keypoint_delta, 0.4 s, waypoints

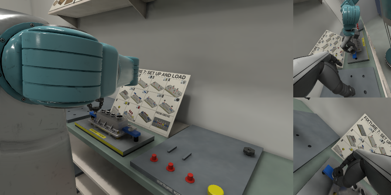R -237 264 786, -1 100 0, 66 0 75, 20, tips 16 22 125, 16 69 125, 6 45 63. L -409 150 885, 0 100 0, -99 0 12, 53, tips 15 -1 124, 15 -94 126, 6 -44 74. Base. Camera 355, 1 25 97, 100 -4 0

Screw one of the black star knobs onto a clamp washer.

R501496500496499496503499505t499495500i500505500m500500502 L500500500519499497480499502t500487500i500513499m500500500 B500500500
